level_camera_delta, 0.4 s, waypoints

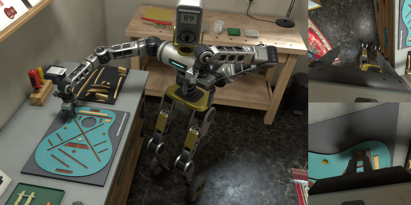R -440 1145 1264, 5 100 7, 17 -7 98, 17. L 200 756 956, 0 100 0, -76 0 64, 110. Base. Camera 1181, 2 64 77, 100 -3 0

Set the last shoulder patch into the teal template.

R501502501493500505483 L500500500 B500500500
